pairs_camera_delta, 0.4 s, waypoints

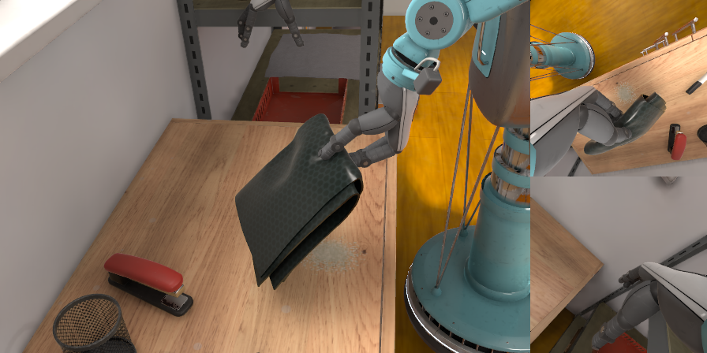R 14 -284 1129, 8 80 60, -98 -6 20, 96, tips 15 -12 123, 21 106 124, 4 106 125. L 93 -25 720, -84 47 29, -52 -53 -67, 8, tips 16 -32 125, 21 -54 126, 4 -55 126. Camera 1411, -8 -80 -60

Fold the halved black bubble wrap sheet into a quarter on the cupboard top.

R: position x=+0 y=+0 z=+0 | L: position x=+7 y=+7 z=+2 rotation rx=-6.2 ry=+11.7 rz=+9.9 grip=-8 thumb thumb_x=+0 thumb_y=-5 thumb_z=-1 index index_x=-1 index_y=+4 index_z=-2 middle middle_x=+0 middle_y=+1 middle_z=-2
